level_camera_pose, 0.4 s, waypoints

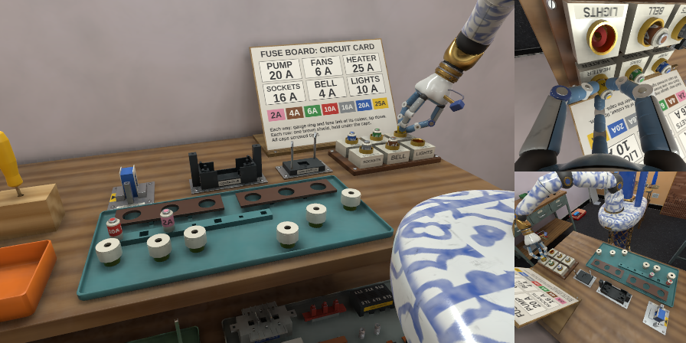R 395 299 891, -45 88 13, -85 -47 25, 16, tips 0 -10 145, 16 9 146, -17 9 147. Base. Camera 371, -2 43 90, 100 4 0
R599575473455588513415453525016t500500500i500500500m500500500 B500500500

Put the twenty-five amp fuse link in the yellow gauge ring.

R599576472482598505406482528000i494498497m507497498
